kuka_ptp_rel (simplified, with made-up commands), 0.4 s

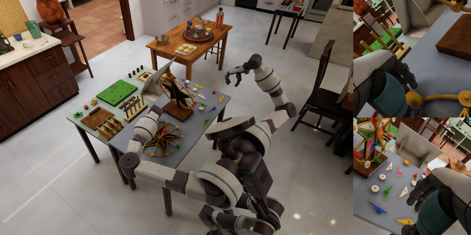R joints -8 71 90 117 91 -99 8, 442 -626 1090, 0 0 -100, 100 0 0, 42, tips 21 26 153, 34 88 155, 9 89 154. L joints 122 22 -87 93 55 -65 53, 840 -122 837, 5 -1 -100, -91 42 -5, 36, tips 21 -29 153, 34 -86 155, 9 -86 155. Torso joints 274. Base. Camera -61 690 2085, 44 -54 -71, -79 -62 -2

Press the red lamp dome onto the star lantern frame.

R: PTP_REL {A1 0.03, A2 -0.02, A3 0.08, A4 0.09, A5 0.03, A6 -0.07, A7 0.05}
R: GRIP(42.7)
R: SET_index({index_x 0.0, index_y 1.9, index_z 0.0})
L: PTP_REL {A1 0.97, A2 1.56, A3 1.02, A4 2.11, A5 1.16, A6 -1.40, A7 -0.26}
L: GRIP(43.3)
L: SET_thumb({thumb_x 0.1, thumb_y 3.8, thumb_z 0.0})
L: SET_index({index_x 0.0, index_y -5.1, index_z 0.0})
L: SET_middle({middle_x 0.7, middle_y -4.6, middle_z 0.0})
